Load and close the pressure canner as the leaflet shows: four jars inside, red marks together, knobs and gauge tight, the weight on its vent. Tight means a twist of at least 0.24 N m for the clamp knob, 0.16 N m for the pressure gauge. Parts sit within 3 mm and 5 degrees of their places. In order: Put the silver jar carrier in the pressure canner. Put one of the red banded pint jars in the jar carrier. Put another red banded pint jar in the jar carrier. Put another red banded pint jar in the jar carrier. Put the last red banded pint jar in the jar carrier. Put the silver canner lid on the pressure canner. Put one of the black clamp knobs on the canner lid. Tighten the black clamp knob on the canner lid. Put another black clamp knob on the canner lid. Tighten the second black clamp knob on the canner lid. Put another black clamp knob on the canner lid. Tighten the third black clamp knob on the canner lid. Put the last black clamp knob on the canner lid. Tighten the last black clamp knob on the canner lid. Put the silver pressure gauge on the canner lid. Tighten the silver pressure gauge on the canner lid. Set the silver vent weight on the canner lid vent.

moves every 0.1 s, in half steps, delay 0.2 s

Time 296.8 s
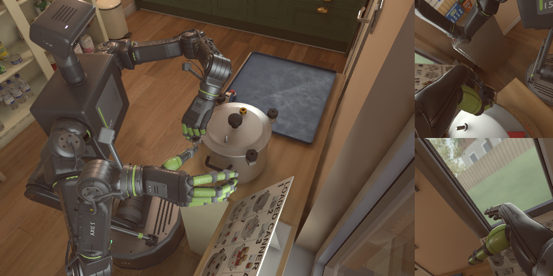C550 R498625337575525561566481427096t515488623i521606624m504606625r487607622l472604602e421689308 L481680401500600500563500578016t521474624i515431625m506455563r490458556l478458551e482654488

L495504502502526501500
L495502502502520501500t493468487i507536484
hold
Lt491467487
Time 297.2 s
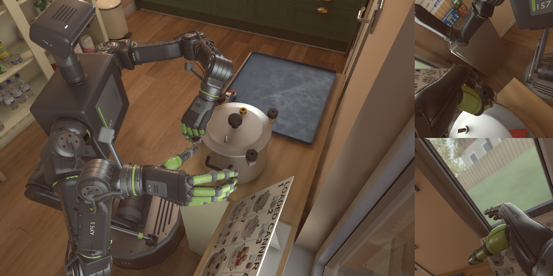C550 R498625337575525561566480427096t515488623i521606624m504606625r487607622l472604602e421689308 L481680401500600500569500572015t521473624i514431625m506455563r490457556l478458551e482655486

hold
L499498502500500500500
Lt490467487i507537484
hold
hold
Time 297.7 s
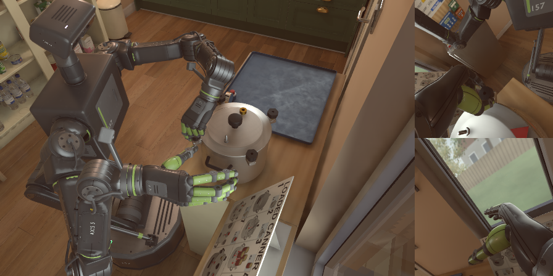C550 R498625337575525561566480427096t515488623i521606624m504606625r487607622l472604602e421689308 L481680401500600500571500570016t521474624i514431625m506455563r490457556l478458551e482655486

Lt491472489i506532487
Lt495488497i503514497
Lt500501500i500499500
Lt500503500i500497500
Lt499504500i500496500
L496498503t496510500i500491500m500501504r500501504l500502503
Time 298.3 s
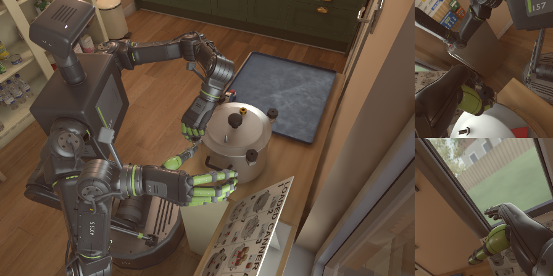C550 R498625337575525561566480427096t515488623i521606624m504606625r487607622l472604602e421689308 L481680401500600500570500571017t522475624i514430626m506455563r490457556l478458551e482655485

Lt495509500i501493500m500500506r500501503l500501503
Lt495505500i500497500m500500506r500502507l501502506
Li501501500m500500506r500501504l500501504
Lt498499500i500501500m500501505l500500503
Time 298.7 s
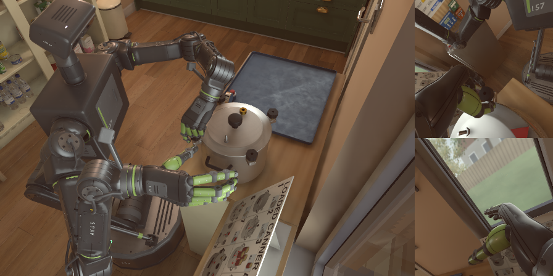C550 R498625337575525561566481427096t515488623i521606624m504606625r487607622l472604602e421689308 L481680401500600500571500570030t519483624i514422626m506456567r490458558l478459553e482655485

Lm500501504r500500502l500500502
Lr500500502
Lr500500502
Lt500499500i500501500r500500502l501501502
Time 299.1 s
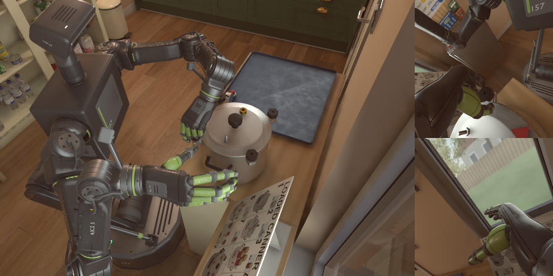C550 R498625337575525561566480427096t515488623i521606624m504606625r487607622l472604602e421689308 L481680401500600500571500570030t515484624i515422625m506456574r490459563l478460558e482655485

L497484505500502500500t500496500i501505500l501501501
L500466509t500499500i500501500
L507450529500492500500
L519444553500480500500
L524454565500470500500
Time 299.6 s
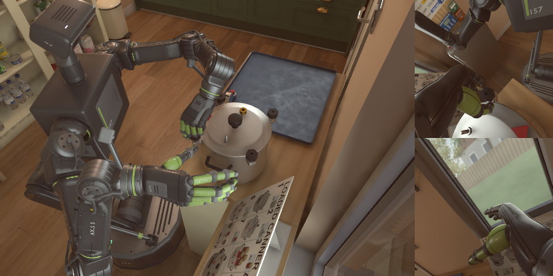C550 R498625337575525561566480427096t515488623i521606624m504606625r487607622l472604602e421689308 L481677402500600500572500570026t515482624i515425626m506456574r490460566l479461559e482653485

L524472565500464500500
L522486560500462500500
L521490554500464500500
L520494552500464500500
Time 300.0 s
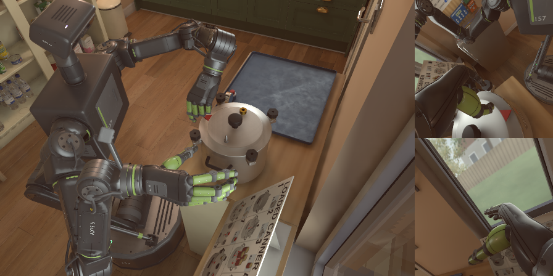C550 R498625337575525561566480427096t515488623i521606624m504606625r487607622l472604602e421689308 L486668414500600500556500583028t515483624i515424625m506456574r490460566l479461559e480650498

L518494551500464500500e478496561
L519496553500462500500e475490559
L519498553500462500500
L519498553500464500500
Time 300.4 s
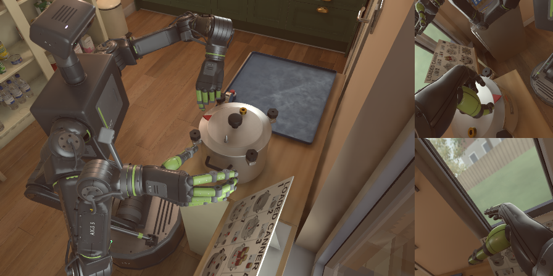C550 R498625337575525561566480427096t515488623i521606624m504606625r487607622l472604602e421689308 L491667425500600500531500595028t515483624i515424625m506456574r490460566l479461559e477649511

L519500553500464500500
L520502552500462500500
L519502553501462498500
L519502553501464498500
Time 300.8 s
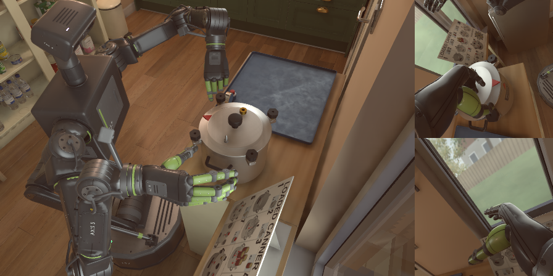C550 R498625337575525561566480427096t515488623i521606624m504606625r487607622l472604602e421689307 L496667436500600501503499600028t515483624i515424625m506456574r490460566l479461559e471649524

L519504553500464500500
L520508552500464500500
L520510552500462500500
L518512551500462500500e469498536
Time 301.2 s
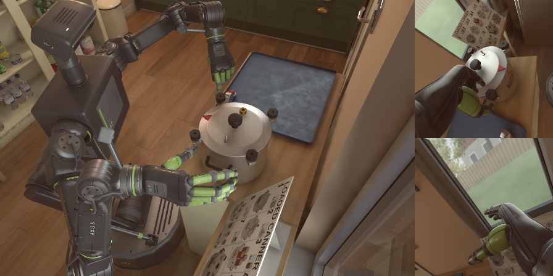C550 R498625337575525561566480427096t515488623i521606624m504606625r487607622l472604602e421689307 L501668447500600501475499597028t515483624i515424625m506456574r490460566l479461559e465650533

L518514551500464500500
L517518548501464498500
L515526547501462498500
L516530545500462500500
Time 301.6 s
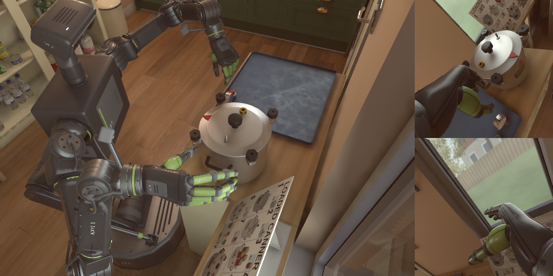C550 R498625337575525561566480427096t515488623i521606624m504606625r487607622l472604602e421689308 L505671458500600501449499586028t515483624i515424625m506456574r490460566l479461559e459650541

L515532540500464500500
L514542537501464498500
L512554536501462498500
L509566530500468500500
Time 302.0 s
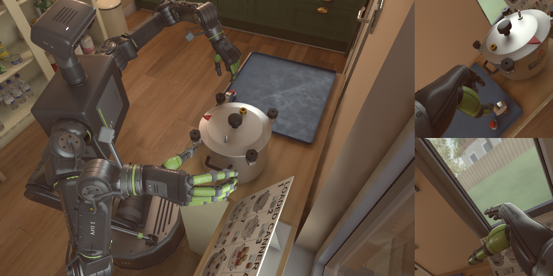C550 R498625337575525561566480427096t515488623i521606624m504606625r487607622l472604602e421689308 L510677467500600501427499568028t515483624i515424625m506456574r490460566l479461559e454653546

L507570520500478500500
L505556512502488501500e494512506
L501536507500494500500
L499514502501498498500
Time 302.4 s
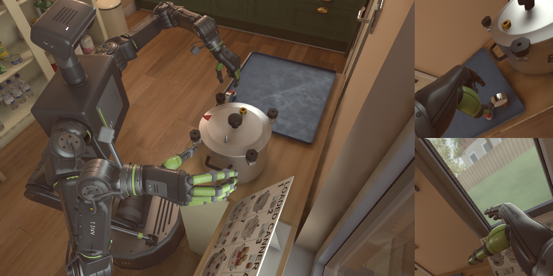C550 R498625337575525561566480427096t515488623i521606624m504606625r487607622l472604602e421689308 L512689473500600500414500551028t515483624i515424625m506456574r490460566l479461559e450658550

L497504501
hold
L497498501
hold
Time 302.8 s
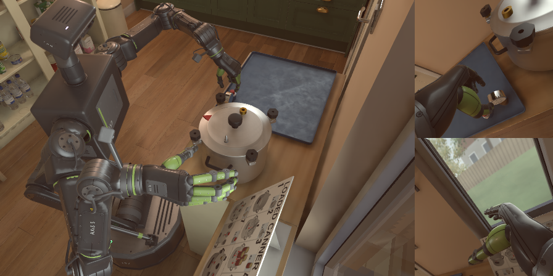C550 R498625337575525561566480427096t515488623i521606624m504606625r487607622l472604602e421689308 L513696474500600501412500547028t515483624i515424625m506456574r490460566l479461559e450659550

L499510502
L499526502
L497540501
L497546501
L497540501
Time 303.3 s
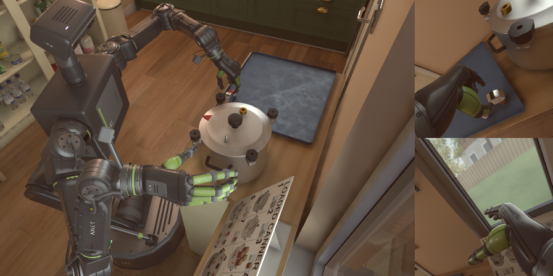C550 R498625337575525561566480427096t515488623i521606624m504606625r487607622l472604602e421689308 L513699474500600501412499547028t515483624i515424625m506456574r490460566l479461559e450660551

L499528502
L499518502
L499514502
L497508501
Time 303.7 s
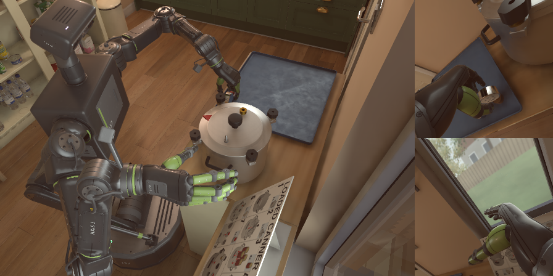C550 R498625337575525561566480427096t515488623i521606624m504606625r487607622l472604602e421689308 L512708474500600501412499547028t515483624i515424625m506456574r490460566l479461559e449663551

hold
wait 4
L500496500
hold
hold
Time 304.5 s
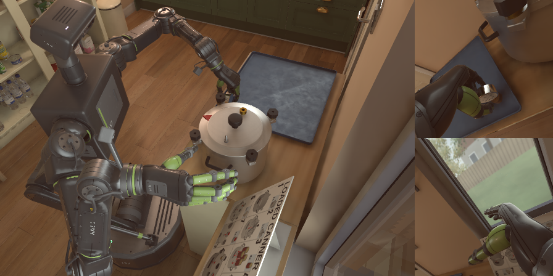C550 R498625337575525561566480427096t515488623i521606624m504606625r487607622l472604602e421689308 L512710474500600501412500547028t515483624i515424625m506456574r490460566l479461559e449664551

hold
Lt500496500i500505500
hold
Lt500496500i500505500
Lt500496500i500506500
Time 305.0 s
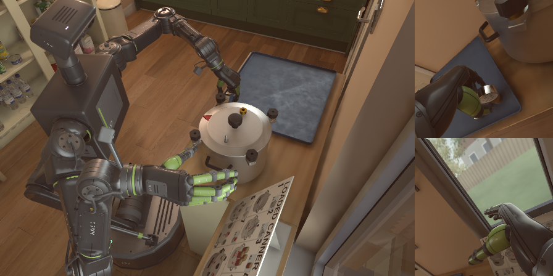C550 R498625337575525561566480427096t515488623i521606624m504606625r487607622l472604602e421689308 L513710474500600501412500547025t515481624i515426626m506456574r490460566l479461559e449664551

hold
Lt500497500i500506500
Lt500497500i500506500
Lt499497500i500506500
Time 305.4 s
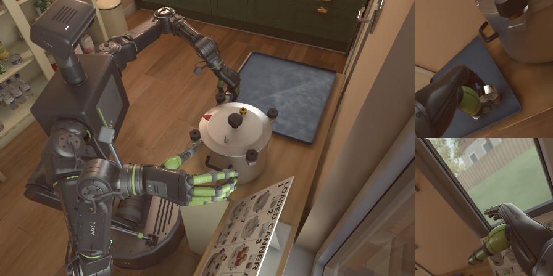C550 R498625337575525561566480427096t515488623i521606624m504606625r487607622l472604602e421689308 L513710474500600501412500547018t515477624i515432626m506456574r490460566l479461559e449664551

Lt499496500i500506500
Lt500496500i501506500
Lt500496500i500502499
Lt501495499i501507498
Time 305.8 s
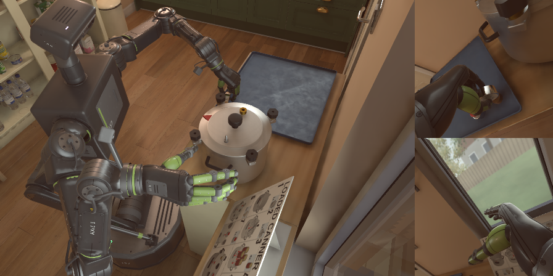C550 R498625337575525561566480427096t515488623i521606624m504606625r487607622l472604602e421689308 L513710474500600501412500547011t515473624i515438626m506456574r490460566l479461559e449664551

L497490501t501489497i502513495m500500497r500500497l500499498
L498476499t501483495i503518493l501500497
L499450497m500500497r500500497l501500497
L500428491t502482495i503517494m500500497r500500497l501500498
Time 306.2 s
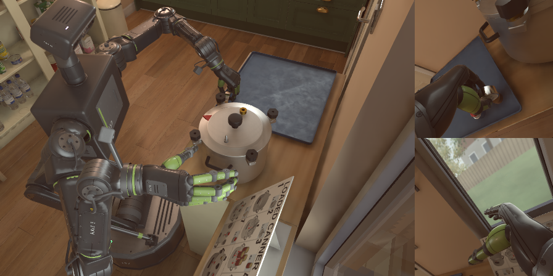C550 R498625337575525561566480427096t515488623i521606624m504606625r487607622l472604602e421689308 L512708474500600501412500547009t515472624i516440625m506456573r490460564l479461558e449664551

L502410479500502500500m500500497l500500498e518460483
L506402464500504500500m500500497r500500497l500500498
L509404450500504500500
L512412436500504500500m500500497r500499497l500499498
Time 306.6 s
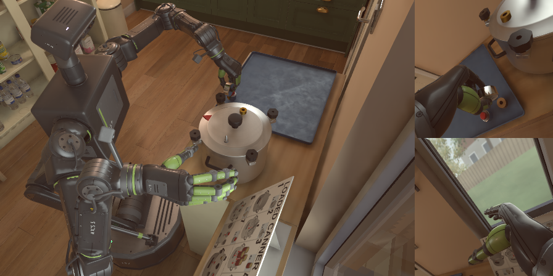C550 R498625337575525561566480427096t515488623i521606624m504606625r487607622l472604602e421689308 L513693471500600501412500548009t515472624i516441625m506456569r490460561l479461555e452658549

L513424425500506500500
L514430419
L516436416498504499500m500500497r499499498l500499498
L516442411498506499500e541458420
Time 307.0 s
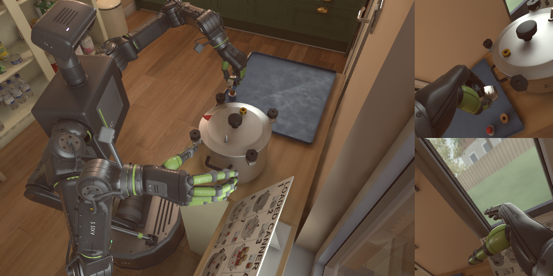C550 R498625337575525561566480427096t515488623i521606624m504606625r487607622l472604602e421689307 L516675456500600502414499551009t515472624i516441625m506456566r490459558l479460553e461649538

L517448409e537460415
L515456413500504500500m500499499r500498499l500499499e531464414
L512476427
L511496447
